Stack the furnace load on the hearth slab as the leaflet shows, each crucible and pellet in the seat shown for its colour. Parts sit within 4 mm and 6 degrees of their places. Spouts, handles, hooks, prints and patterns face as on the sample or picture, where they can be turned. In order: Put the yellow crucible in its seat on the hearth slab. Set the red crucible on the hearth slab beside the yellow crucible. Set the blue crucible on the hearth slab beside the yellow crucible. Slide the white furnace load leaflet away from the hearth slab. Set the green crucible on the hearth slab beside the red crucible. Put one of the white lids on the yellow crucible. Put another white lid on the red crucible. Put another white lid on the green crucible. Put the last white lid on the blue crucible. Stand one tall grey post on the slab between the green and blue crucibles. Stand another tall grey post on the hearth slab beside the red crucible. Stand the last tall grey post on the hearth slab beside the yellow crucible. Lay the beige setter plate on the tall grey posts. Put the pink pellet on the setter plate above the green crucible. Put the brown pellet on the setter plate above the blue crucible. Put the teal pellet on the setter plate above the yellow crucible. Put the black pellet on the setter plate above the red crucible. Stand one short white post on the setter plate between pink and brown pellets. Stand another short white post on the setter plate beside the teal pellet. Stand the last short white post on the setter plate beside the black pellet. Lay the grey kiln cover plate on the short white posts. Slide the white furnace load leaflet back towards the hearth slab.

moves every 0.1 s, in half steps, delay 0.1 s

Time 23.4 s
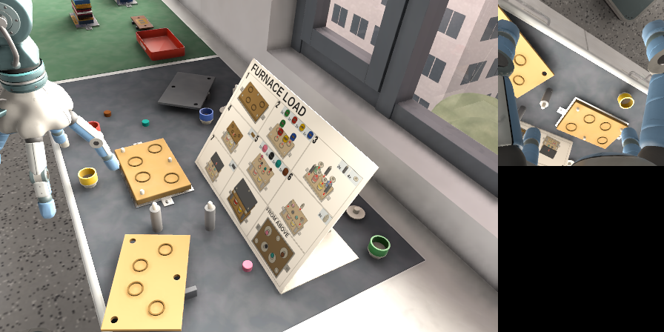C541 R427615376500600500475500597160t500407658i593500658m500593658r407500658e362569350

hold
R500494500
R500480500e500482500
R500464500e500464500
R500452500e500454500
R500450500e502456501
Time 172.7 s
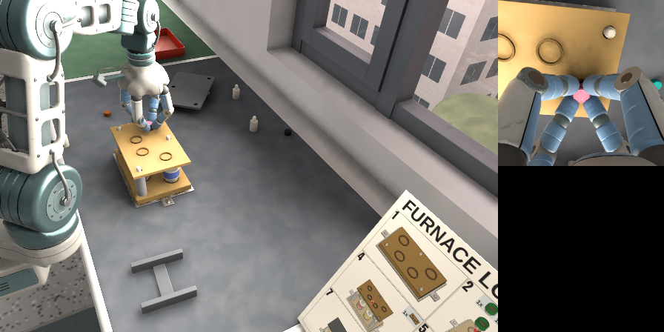C541 R449641452500600500520500598014t500484657i517500656m500517657r483500656e428556387

hold
Rt500505498i492500497m500491496r508500496
Rt500501500i499500500m500500499r499500500
Rt500498500i502500500m500502500r498500500
Rt500496500i504500500m500504500r496500500
Rt500490500i509500500m500508500r492500500
Rt500490500i509500500m500508500r491500500
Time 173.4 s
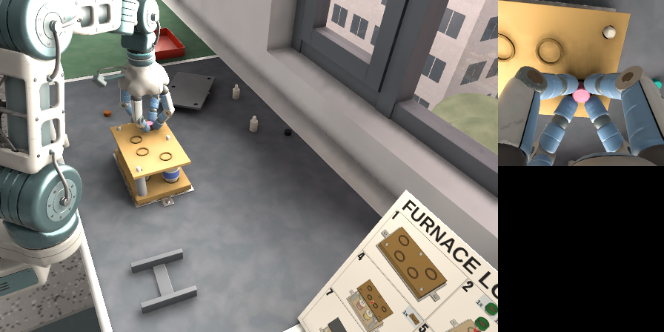C541 R449641452500600500520500598019t500481657i519500657m500520657r481500657e428556386

Rt500494500i506500500r494500500
hold
R498490503
R495470506
R477462525500496500500
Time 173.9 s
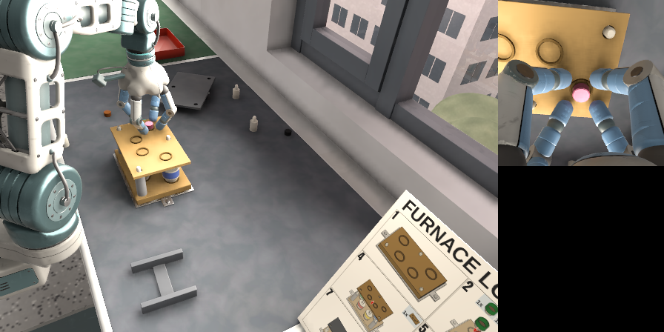C541 R449640453500600500520500598036t500473657i527500657m500528657r473500657e427556386

R448472556500490500500
R426486582500482500500
R418494591500476500500
R416498590500474500500
R415504591500472500500
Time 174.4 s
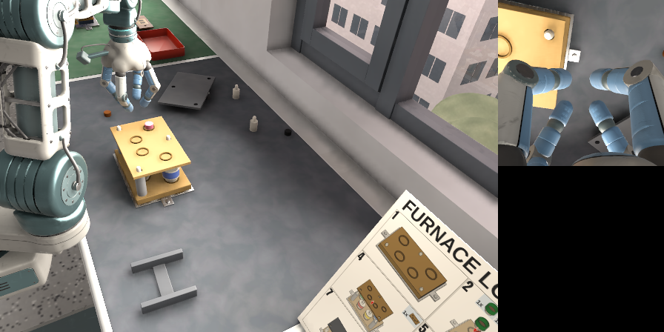C541 R435634468500600500508500600036t500473657i527500657m500528657r473500657e425557397

R416516590500470500500e476526587
R420532588502472501500e475532584
R431548573502476501500e475532574
R447562558502480501500
R467564538503486500500
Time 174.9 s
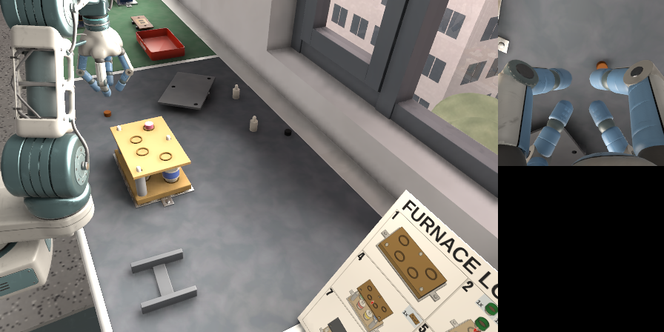C541 R414640491500600499483501599036t500473657i527500657m500528657r473500657e419564420

R484554518
R495536504
R500514500500500500500
hold
hold
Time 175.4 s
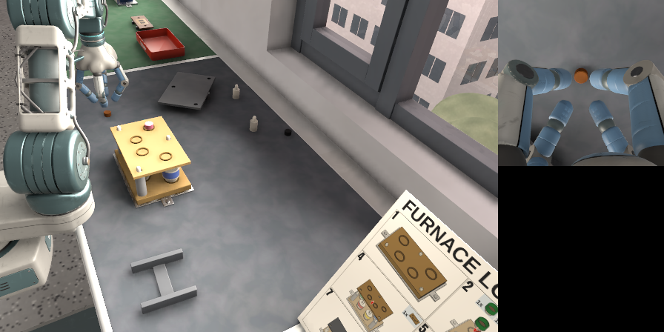C541 R409652496500600500477500597036t500473657i527500657m500528657r473500657e416568427

hold
R500516500
R500532500
R500542500
R500542500502500501500
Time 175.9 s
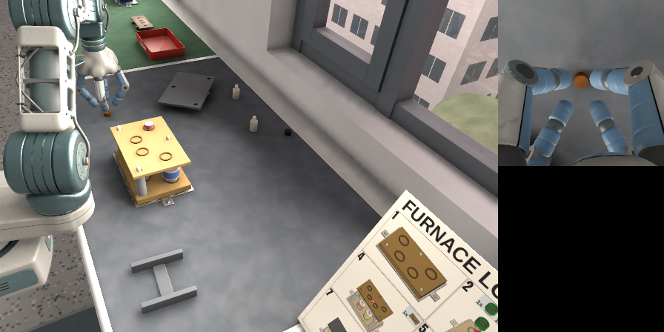C541 R409657496500600500477500597036t500473657i527500657m500528657r473500657e416569428

R500536500
R500524500
R500512500
R500504500
hold
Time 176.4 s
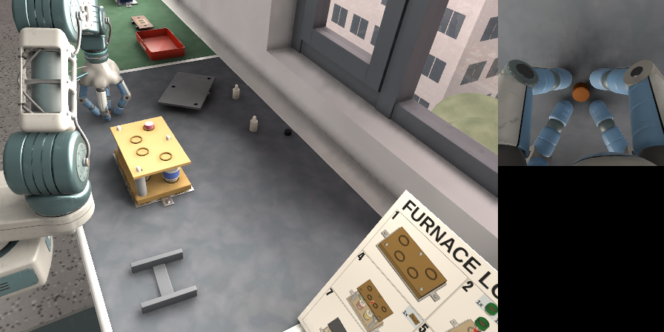C541 R409663496500600500477500597036t500473657i527500657m500528657r473500657e416571430

hold
Rt500511500i489500500m500489500r510500500
hold
Rt500510500i490500500m500489500r511500500
Rt500503498i496500498m500496498r504500498
Rt500506497i490500495m500490495r509500496
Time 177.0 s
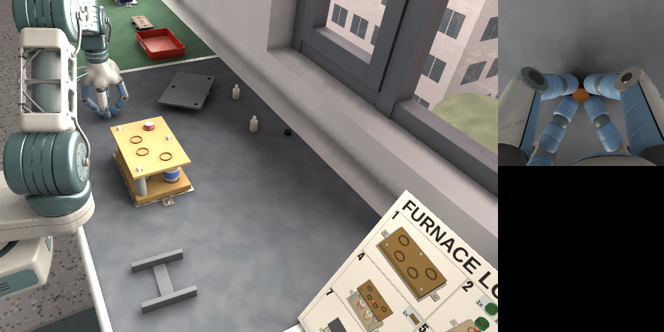C541 R409663496500600500477500597017t500483658i518500658m500519658r482500657e416571430

Rt500509495i485500492m500485492r514500493
R500488500t500507497i489500495m500489495r510500495
R501466498t500506497
R501438488
R503414472
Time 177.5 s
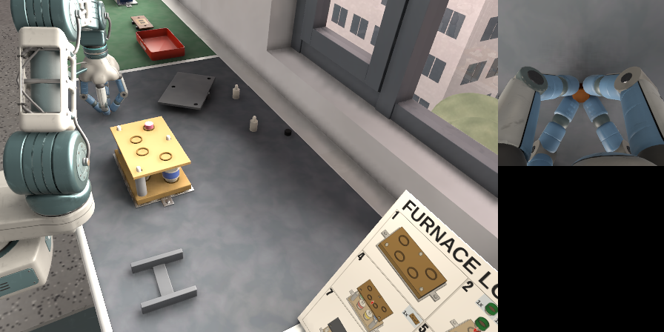C541 R409656496500600500477500597015t500484656i517500657m500518657r483500656e416568427

R509406447i489500494m500489494r510500495
R514416421t500508496i487500493m500487493r512500494
R524436401t500509496i485500492m500485492r514500493
R535452392t500509495r515500492
R549468390i485500492m500485492
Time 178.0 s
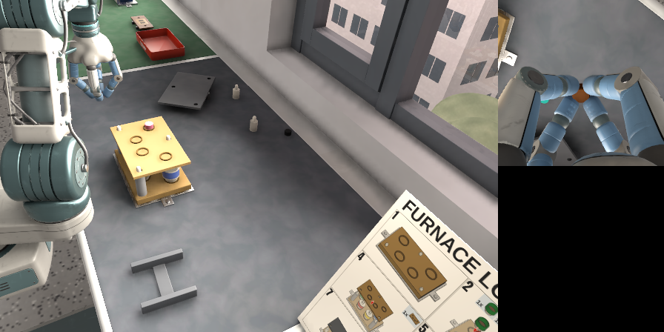C541 R413638478500600501477499597015t500484656i516500656m500517656r483500656e419559409

R560480392
R567490396
R573496398
R577500400
R579500404
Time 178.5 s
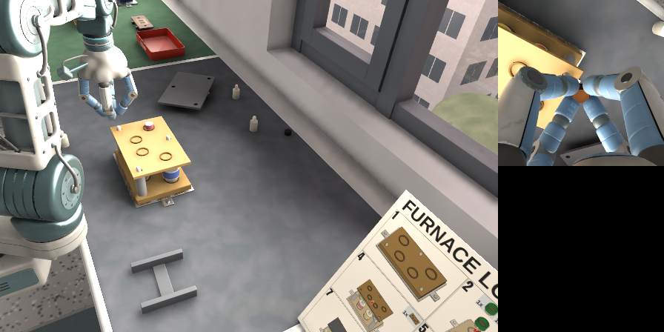C541 R432634447499600501477499597014t500484656i516500656m500517656r483500656e422554377

R582502409
R589502414
R591502431
R590504452
R579508474
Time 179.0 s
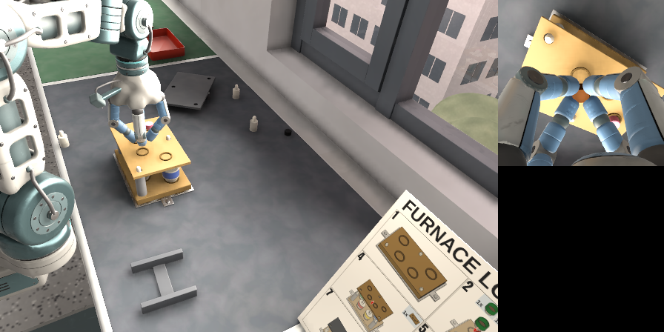C541 R455634427499600501477499597014t500484656i516500656m500517656r483500656e422553365

R560510487
R535508493
R513504500t500507497i487500493m500487493r512500494
R503500502t500505498i490500495m500490495r509500495
hold
